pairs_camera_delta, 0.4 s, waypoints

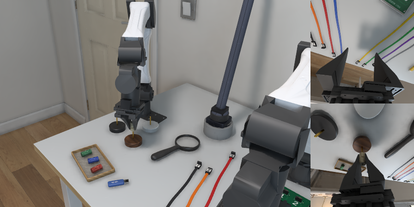R -73 75 981, -7 96 27, 97 12 -19, 15. L 198 234 574, 0 87 49, 81 29 -50, 75. Camera 586, 0 -89 -46

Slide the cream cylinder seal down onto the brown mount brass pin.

R: position x=+0 y=+6 z=+3 rotation rx=-0.4 ry=+0.0 rz=-0.1 grip=-3
